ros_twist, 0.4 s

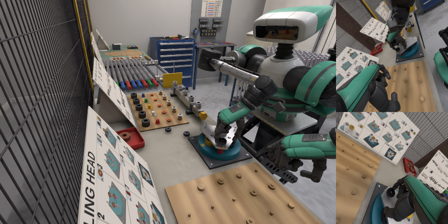R 432 171 85, 1 0 -100, 98 -20 1, 31, tips 15 17 124, 15 83 125, 7 44 74, -10 40 65, -21 39 59. L 418 392 143, -1 0 -100, -49 87 1, 24, tips 17 -20 107, 17 -74 108, 7 -43 74, -10 -40 66, -21 -39 59. Base. Camera 807 591 480, -29 -83 -48, -95 32 1

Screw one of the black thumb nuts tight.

right_twist: {linear: {x: -0.034, y: -0.006, z: -0.001}, angular: {x: 0.00, y: 0.00, z: 0.00}}
right_gripper: {position: 0.015}
right_thumb: {thumb_x: 0.000, thumb_y: 0.000, thumb_z: 0.000}
right_index: {index_x: 0.000, index_y: -0.013, index_z: -0.002}
right_middle: {middle_x: 0.000, middle_y: 0.000, middle_z: 0.000}
right_ring: {ring_x: 0.000, ring_y: 0.000, ring_z: 0.000}
right_little: {little_x: 0.000, little_y: 0.000, little_z: 0.000}
left_twist: {linear: {x: 0.000, y: 0.000, z: 0.000}, angular: {x: 0.00, y: 0.00, z: 0.00}}
left_gripper: {position: 0.023}
left_thumb: {thumb_x: 0.000, thumb_y: 0.000, thumb_z: 0.000}
left_index: {index_x: 0.000, index_y: 0.000, index_z: 0.000}
left_middle: {middle_x: 0.000, middle_y: 0.000, middle_z: 0.000}
left_ring: {ring_x: 0.000, ring_y: 0.000, ring_z: 0.000}
left_little: {little_x: 0.000, little_y: 0.000, little_z: 0.000}
cmd_vel: {linear: {x: 0.000, y: 0.000}, angular: {z: 0.000}}
